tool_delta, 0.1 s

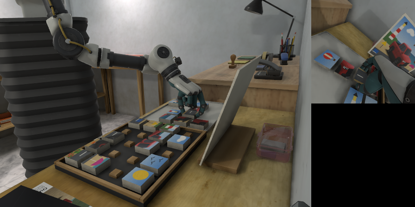R 113 262 731, 2 100 0, 84 -2 -54, 42, tips 15 17 125, 24 74 126, 6 74 125, -10 40 66, -21 39 60. Base. Camera 292, -2 29 96, 100 5 0

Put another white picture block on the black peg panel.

R497499482502499500483t504539487i498481495m499483494r500500498l500500498 B500500500
